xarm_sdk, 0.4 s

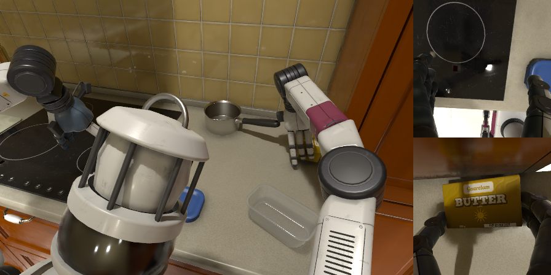R 846 -252 943, 15 -32 -93, -99 -4 -15, 97, tips 0 -57 145, 23 56 147, 0 58 147, -23 86 142. L 560 290 1040, 30 0 -95, 0 -100 0, 126, tips 0 76 145, 23 -74 147, 0 -74 147, -23 -74 147. Camera 166 -148 1436, 76 24 -60, 29 -96 -2
right.set_servo_cartesian([846.1, -251.9, 943.5, -170.8, -18.9, -90.9])
right.set_gripper_position(653)
right.move_thumb(0.0, -56.9, 145.4)
right.move_index(23.0, 56.1, 146.9)
right.move_middle(0.0, 57.7, 146.6)
right.move_ring(-23.0, 85.6, 141.5)
left.set_servo_cartesian([559.6, 290.0, 1040.3, -179.9, -17.3, 0.1])
left.set_gripper_position(850)
left.move_thumb(0.0, 75.7, 144.9)
left.move_index(23.0, -74.1, 146.5)
left.move_middle(0.0, -74.1, 146.5)
left.move_ring(-23.0, -74.1, 146.5)

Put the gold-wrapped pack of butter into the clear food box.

right.set_servo_cartesian([781.7, -237.0, 953.6, -172.4, -18.9, -78.3])
right.set_gripper_position(554)
right.move_thumb(0.0, -45.2, 146.1)
right.move_index(23.0, 46.6, 147.5)
right.move_middle(0.0, 46.8, 147.1)
right.move_ring(-23.0, 79.9, 144.5)
left.set_servo_cartesian([559.1, 290.0, 1040.4, -179.9, -17.3, 0.1])
